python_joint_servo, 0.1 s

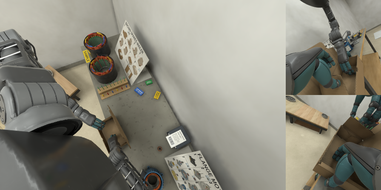R joints 12 8 -105 86 0 -48 22, 25 140 22, -2 -13 -99, 7 99 -14, 68, tips 15 3 124, 21 86 125, 4 85 125, -12 82 121. L joints -49 79 -50 104 29 49 -21, 17 287 139, 22 -42 -88, -39 79 -47, 48, tips 14 -15 125, 21 -78 125, 4 -78 125, -13 -78 122. Torso joints 613. Base. Head 55 69. Camera 192 46 931, 21 30 -93, 82 -57 0
right.servo_j([0.216, 0.141, -1.828, 1.505, 0.006, -0.830, 0.376])
right.gripper.move(0.068)
right.move_thumb(0.015, 0.003, 0.124)
right.move_index(0.021, 0.086, 0.125)
right.move_middle(0.004, 0.085, 0.125)
right.move_ring(-0.012, 0.082, 0.121)
left.servo_j([-0.851, 1.387, -0.876, 1.821, 0.511, 0.862, -0.368])
left.gripper.move(0.048)
left.move_thumb(0.014, -0.015, 0.125)
left.move_index(0.021, -0.078, 0.125)
left.move_middle(0.004, -0.078, 0.125)
left.move_ring(-0.013, -0.078, 0.122)
torso.move(0.613)
base.move(0.000, 0.000, 0.000)
head.move(0.959, 1.199)

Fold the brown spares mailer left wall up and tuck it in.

right.servo_j([0.214, 0.121, -1.832, 1.464, 0.020, -0.853, 0.368])
right.gripper.move(0.053)
right.move_thumb(0.015, 0.008, 0.125)
right.move_index(0.021, 0.087, 0.126)
right.move_middle(0.004, 0.086, 0.126)
left.servo_j([-0.854, 1.411, -0.877, 1.793, 0.509, 0.909, -0.345])
left.gripper.move(0.036)
left.move_thumb(0.015, -0.025, 0.124)
left.move_index(0.021, -0.073, 0.125)
left.move_middle(0.004, -0.076, 0.125)
left.move_ring(-0.013, -0.074, 0.122)
